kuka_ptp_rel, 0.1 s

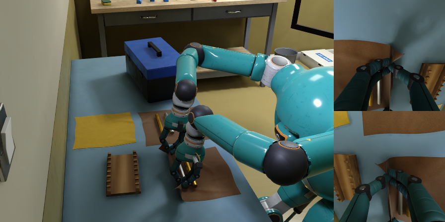R joints 120 55 -78 105 85 -85 -103, 544 -78 48, 22 0 -97, -97 -1 -22, 0, tips 0 -6 146, 12 4 148, -12 5 148. L joints 127 58 -87 107 -91 78 77, 540 92 47, 22 0 -98, 98 0 22, 0, tips 0 6 146, 12 -5 147, -12 -5 147. Torso joints 338. Base. Camera 736 892 788, -16 -85 -51, -98 19 0

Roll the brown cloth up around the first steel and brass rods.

R: PTP_REL {A1 0.10, A2 0.63, A3 0.00, A4 2.22, A5 -1.35, A6 0.16, A7 1.81}
L: PTP_REL {A1 0.17, A2 0.48, A3 -0.10, A4 2.19, A5 -1.59, A6 -0.19, A7 2.05}
